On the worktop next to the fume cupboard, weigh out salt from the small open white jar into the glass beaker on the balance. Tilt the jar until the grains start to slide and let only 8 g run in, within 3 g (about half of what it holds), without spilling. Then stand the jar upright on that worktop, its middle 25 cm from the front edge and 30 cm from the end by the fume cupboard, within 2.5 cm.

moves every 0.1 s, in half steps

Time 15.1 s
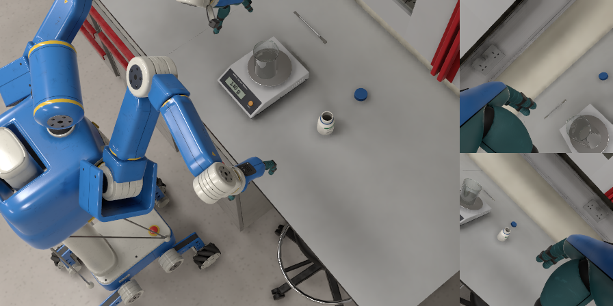C565 R490861391500600500578500563096t515488623i521606624m504606625e432816442 L479858513500600500422500437096t515512623i521394624m504394625e382827526

R496496501 L496498501
R496498499
R497500497498500502500
R495504495493500503500
R494508490489500504500
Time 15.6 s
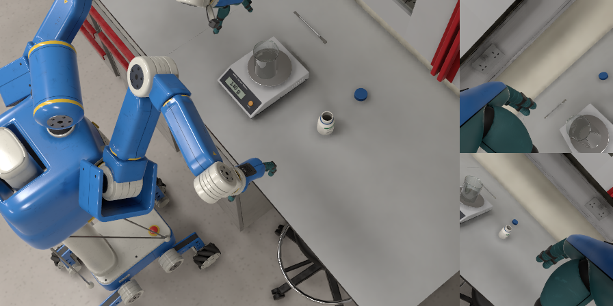C565 R489862390499600497578503563096t515488623i521606624m504606625e433816442 L479858513500600500422500437096t515512623i521394624m504394625e382827526

R491514486485498505500
R488518481480498508500
R487520477476498509500 L496496499
R484522470471496512500
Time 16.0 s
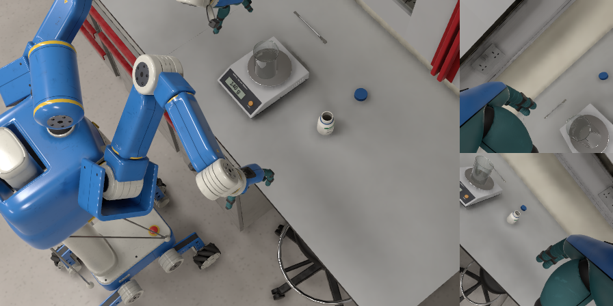C565 R488866386493598483576516562096t515488623i521606624m504606625e435819445 L479858513500600500422500437096t515512623i521394624m504394625e382827526

R481524465468494516500
R478524460463494519500
R473522455459492520500
R469518452456490523500
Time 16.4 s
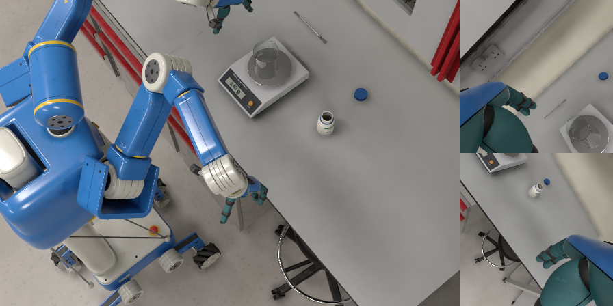C565 R483871376482589457569542559096t515488623i521606624m504606625e440826450 L479858513500600500422500437096t515512623i521394624m504394625e382827526

R466514450455488529500
R463508447452486534500
R459500444449484538500
R455490443445482543500
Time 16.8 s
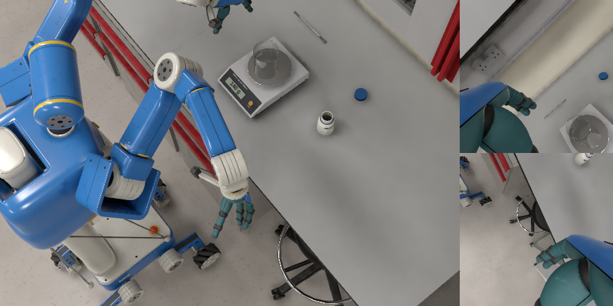C565 R475872364470563428549575544096t515488623i521606624m504606625e445836455 L479858513500600500422500437096t515512623i521394624m504394625e382827526

R457478445444480549500
R458464450445480556500e530584529
R461452455445478564500e531592527
R467442464446478570500e527598524
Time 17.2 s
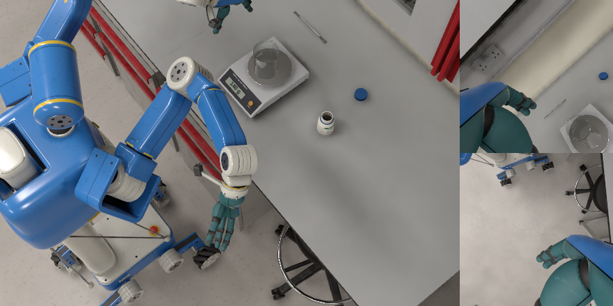C565 R468864354465524409515597520096t515488623i521606624m504606625e451851460 L479858513500600500422500437096t515512623i521394624m504394625e382827526

R475432474446478576500e522602521
R485424484449482585500e519604516
R498420498452484590500e516612512
R514420511456488597500e516612501
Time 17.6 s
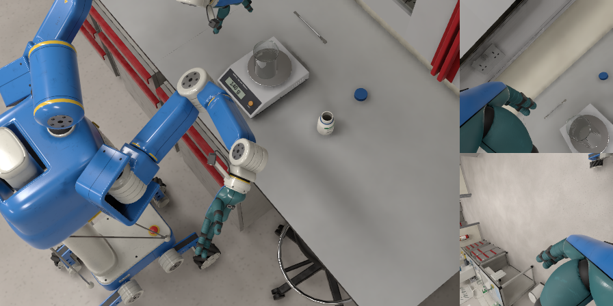C565 R466846350484469406451585480096t515488623i521606624m504606625e454871464 L479858513500600500422500437096t515512623i521394624m504394625e382827526

R528424522462496600500e513616497
R538432531469506604500e516614483
R543442536475518603500e519616471
R545450538481530598500e521612460
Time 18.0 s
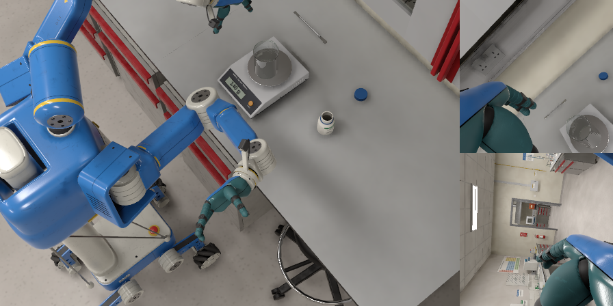C565 R474833356508450414411536471096t515488623i521606624m504606625e457893461 L479858513500600500422500437096t515512623i521394624m504394625e382827526

R540460540484540591500e524606446
R533466536489550579500e527598434
R525470536491562570500e530592420
R512470537492570556500e533582407
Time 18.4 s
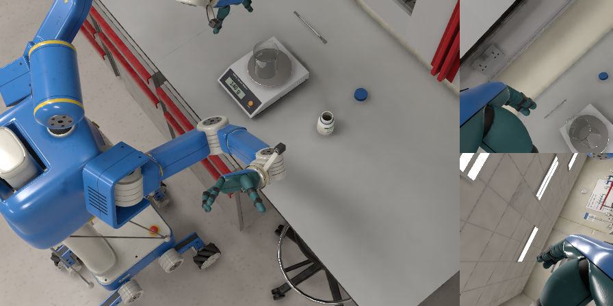C565 R482827364508449414402478503096t515488623i521606624m504606625e463912449 L479858513500600500422500437096t515512623i521394624m504394625e382827526

R498468545489580543500e535578387
R484464554484586527500e535570366
R471462565479588512500e536554346
R463468574475582494500e531536341
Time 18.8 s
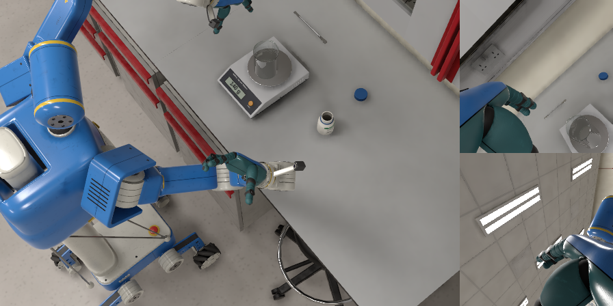C565 R478819377466438429432463564096t515488623i521606624m504606625e470926423 L479858513500600500422500437096t515512623i521394624m504394625e382827526

R459478583469574483500e522516341
R463492592464566476500e514500341
R472508598461560471500e506484344
R484524603458554468500e497470346
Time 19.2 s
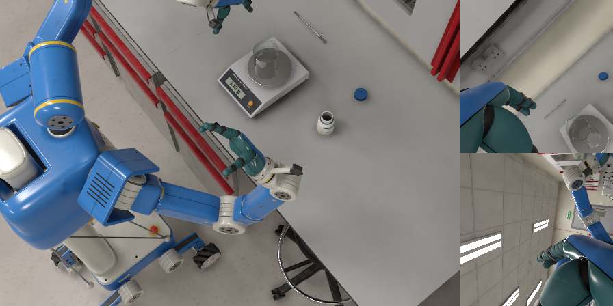C565 R472819397432435468464491593096t515488623i521606624m504606625e473927392 L479858513500600500422500437096t515512623i521394624m504394625e382827526

R498540604454548467500e489454352
R518552606449546472500e483440361
R540560607445548482500e478430374
R570568611438556493500e474420386
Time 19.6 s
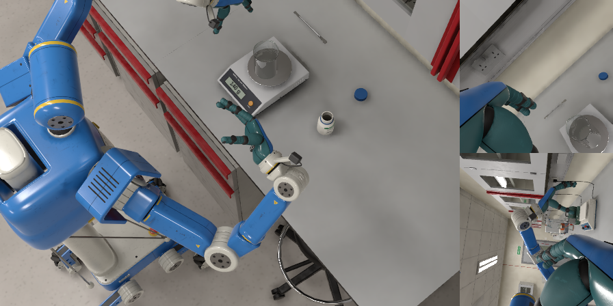C565 R478831421419444516498530596096t515488623i521606624m504606625e470916364 L479858513500600500422500437096t515512623i521394624m504394625e382827526

R599572608436564502500e472408402
R626576599435572515500e471396416
R645572585442576532500e473392435
R650564563454578551500e472394449
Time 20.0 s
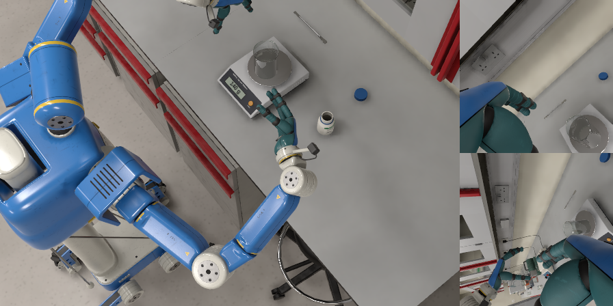C565 R506848442448452571530568567096t515488623i521606624m504606625e464897348 L479858513500600500422500437096t515512623i521394624m504394625e382827527

R642552541471574569500e473398463 Le505500497
R632544523488570583500e476404476
R620538506504568593500e480416487
R609536487520568596500e483428494
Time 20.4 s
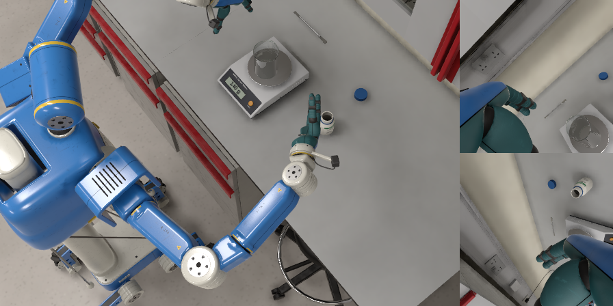C565 R535858446516448584512585551096t515488623i521606624m504606625e460878342 L479858513500600500422500437096t515512623i521394624m504394625e382827526

R601534471534568598500e482438496
R591532457545566592500e489452502
R581522446555564584500
R569514439562562573500
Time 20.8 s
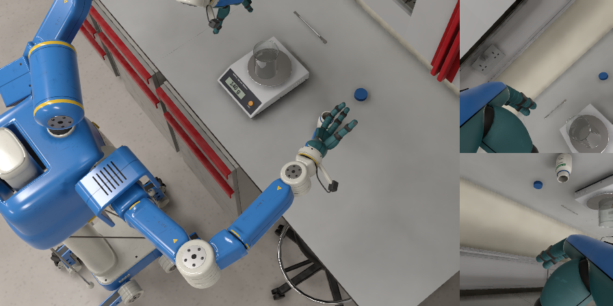C565 R556865435577456545492565576096t515488623i521606624m504606625e457869342 L479858513500600500422500437096t515512623i521394624m504394625e382827526

R556508439567560566500
R541504445567554560500
R526502455568548556500e511522505
R514504466566544553500e515534505
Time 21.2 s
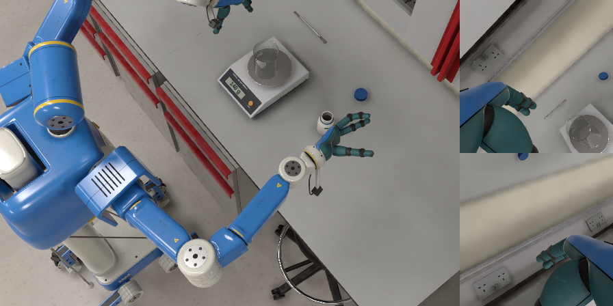C565 R566868423599484497506522597096t515488623i521606624m504606625e458869343 L479858513500600500422500437096t515512623i521394624m504394625e382827526

R500514480564538553500e521548509
R491516494560532554500e529552519
R482526508559526558500e533558526
R475534521560520564500e532560530
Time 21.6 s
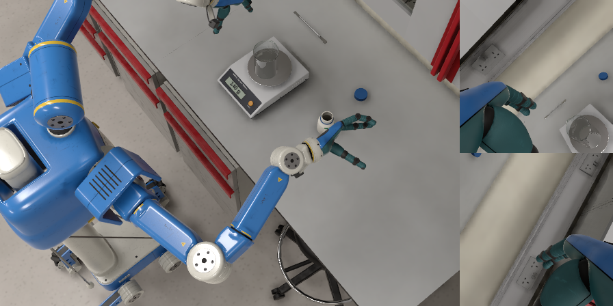C565 R564875422593529478527486595096t515488623i521606624m504606625e463879345 L479858513500600500422500437096t515512623i521394624m504394625e382827526

R470546532560516571500e537564539
R473552539562512573500e537566547
R478556542562510573500e534566550
R487558540560510571500e526564549
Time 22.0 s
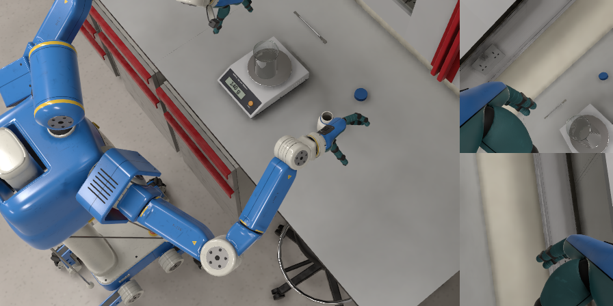C565 R559888430564577495547466581096t515488623i521606624m504606625e469892354 L479858513500600500422500437096t515512623i521394624m504394625e382827526

R494564536559510568500e522564550
R503564531558514564500
R508564528554516561500
R511564525549516556500
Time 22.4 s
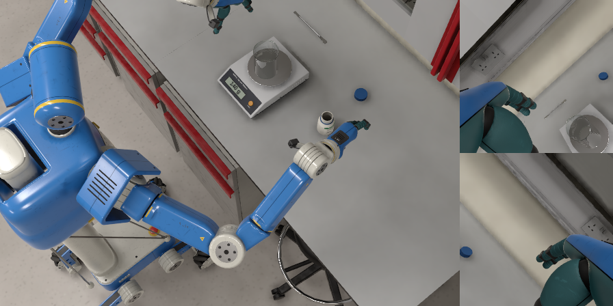C565 R559902438525593526571464561096t515488623i521606624m504606625e473903363 L479858513500600500422500437096t515512623i521394624m504394625e382827526

R509562523544516551500
R507558522539516547500
R505554522535516545500
R505550522532514542500
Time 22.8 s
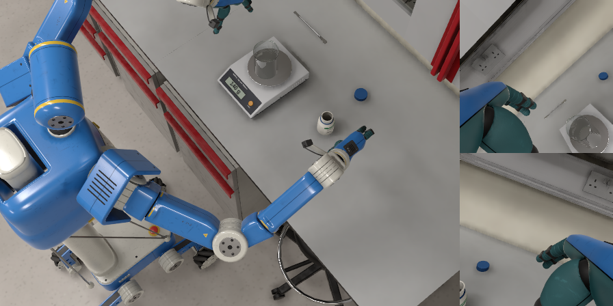C565 R560914443499587550587476544096t515488623i521606624m504606625e474911370 L479858513500600500422500437096t515512623i521394624m504394625e382827526

R502546521529512537500
R500542520523510534500
R498538518520510529500
R497530516517508526500
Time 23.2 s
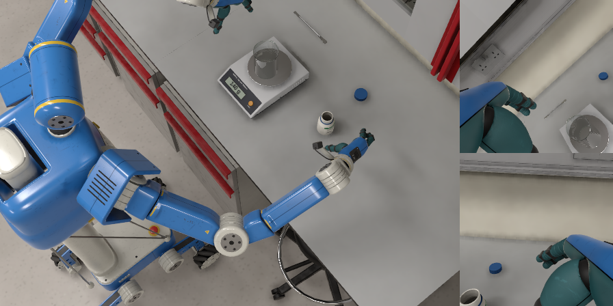C565 R560923448484575564593491535096t515488623i521606624m504606625e474917375 L479858513500600500422500437096t515512623i521394624m504394625e382827526

R495524511514508521500
R495518511513506517500
R496514507510504512500
R497508505506502510500
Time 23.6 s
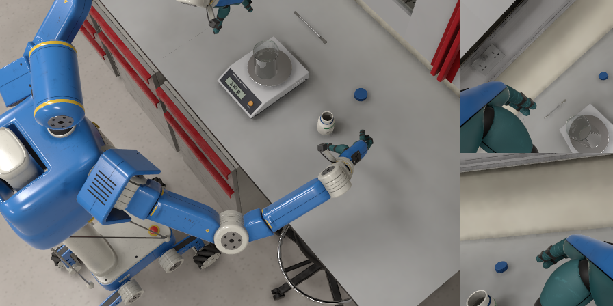C565 R559927450478568570595499531096t515488623i521606624m504606625e473919377 L479858513500600500422500437096t515512623i521394624m504394625e382827526

R497502503
hold
hold
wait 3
R494492501
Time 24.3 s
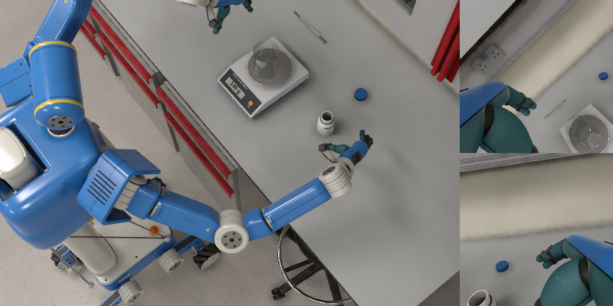C565 R559928450477567571595500531096t515488623i521606624m504606625e474920378 L479858513500600500422500437096t515512623i521394624m504394625e382827526

hold
R494492499
hold
hold
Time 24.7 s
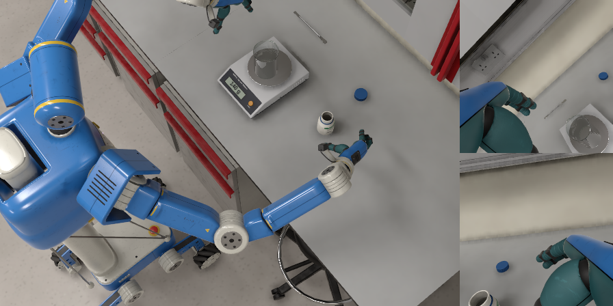C565 R559927450477567571595500531096t515488623i521606624m504606625e473919378 L479858513500600500422500437096t515512623i521394624m504394625e382827526

hold
R494510509502500500500t500505501i500495501m500495500
R490524518506500501500
R486536526508500502500t500505501i500493501m500495500
R485542532510500502500t500505500i500495500m500495500
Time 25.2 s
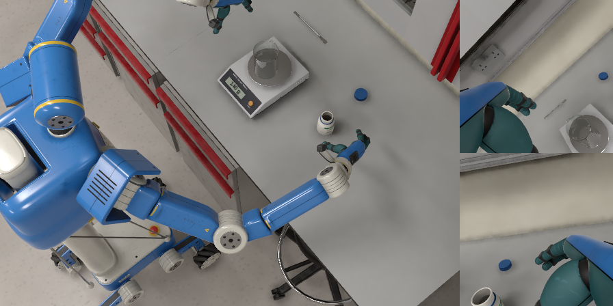C565 R558931453476564573595500531092t515493624i521600625m504601625e472923379 L479858513500600500422500437096t515512623i521394624m504394625e382827526

R484550537511500505500m500495500
R483556541515500505500t500506501i500498500m500498500
R482556543515502505500t500501500
R480556545518502504500i500501500m500499500
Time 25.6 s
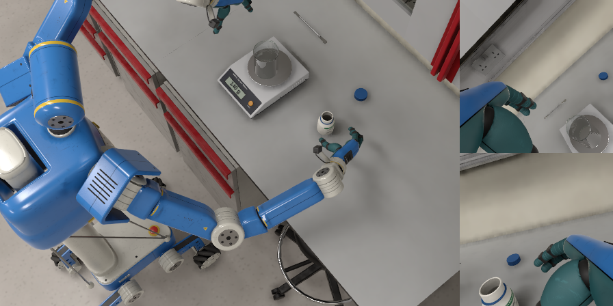C565 R555942461474556578595500531083t515499625i521595626m504598625e469930384 L479858513500600500422500437096t515512623i521394624m504394625e382827526

R480550545518500504500i500501500
R483546541517500506500t500504500i500496500m500495500
R486536538t500502500i500499500m500499500
R484532537506500501500t500508501i500495501m500498500
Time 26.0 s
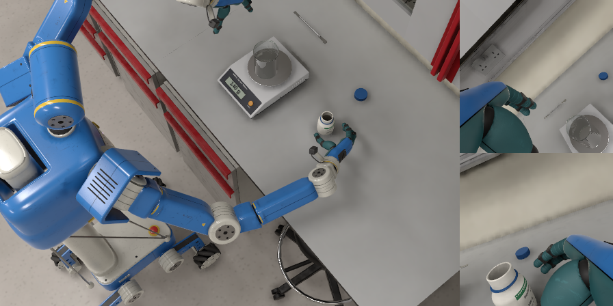C565 R552952470473547584595500531079t516500624i521594626m504594625e465937390 L479858513500600500422500437096t515512623i521394624m504394625e382827526

R484522535t500505500i500496500m500495500
R485516530i500493500
R488508526t500502499i500498499m500495500
R489504520t499503500i500497500m500495500
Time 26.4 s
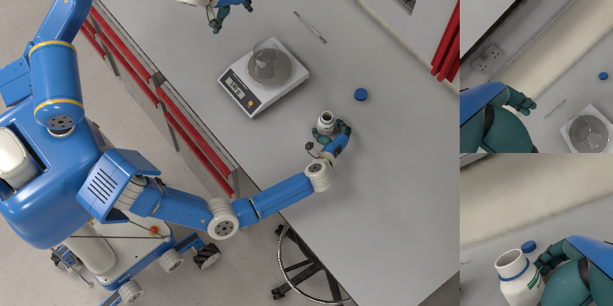C565 R550957476473546584595500531068t516506624i521588626m504590625e464939394 L479858513500600500422500437096t515512623i521394624m504394625e382827526

R493498513i500499500m500499500
Rt500510500i500493500m500497500
Rt500503500i500499500m500499500
Rt501509500i500495500m500495500
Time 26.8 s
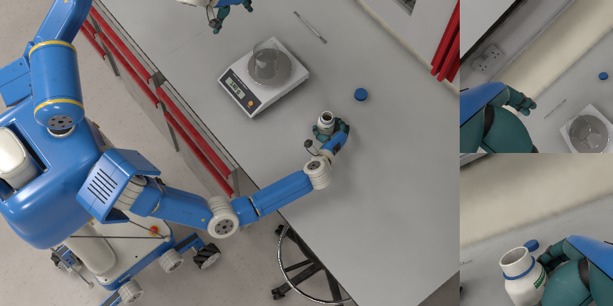C565 R549957478473546584595500531057t515512625i521584626m504586625e464939395 L479858513500600500422500437096t515512623i521394624m504394625e382827526

Rt500507500i500491500m500490500
R496496501t500509500i500489500m500488500
Rt500500499i500499500m500499500
Rt500509498i500497499
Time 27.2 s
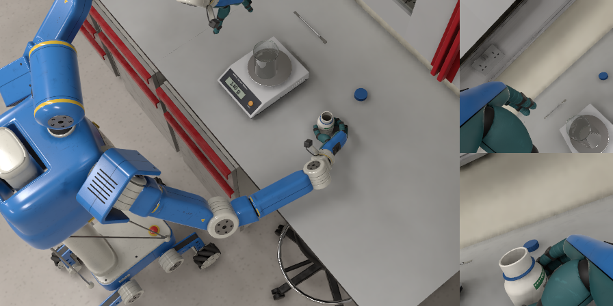C565 R549957478473546584595500531049t515514625i521579626m504579626e464939395 L479858513500600500422500437096t515512623i521394624m504394625e382827526

Rt501518497i500492499m500499499
Rt501521496i500488498m500495498
R498496500t502519497i500487498
Rt502520496i499484497m500491498
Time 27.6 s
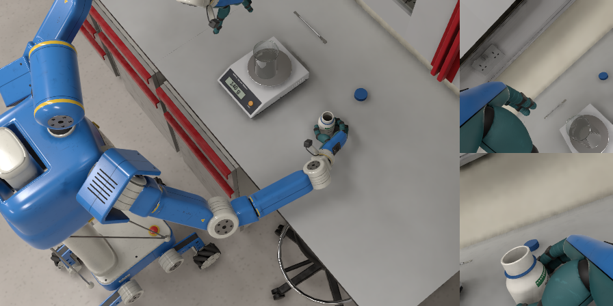C565 R549957478473546584595500531047t515518624i521579625m504581625e464939395 L479858513500600500422500437096t515512623i521394624m504394625e382827526

Ri499485498m500492499
hold
hold
hold
